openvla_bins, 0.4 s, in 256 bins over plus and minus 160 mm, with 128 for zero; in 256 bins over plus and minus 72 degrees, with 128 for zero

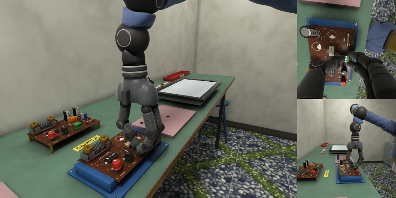R -23 116 464, 5 96 28, 86 11 -51, 7, tips 0 -15 176, 15 14 177, -15 13 178. Camera 311, -1 -95 -31

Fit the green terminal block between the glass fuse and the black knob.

128 135 130 128 128 128 0 128 137 122 128 120 124 128 120 124
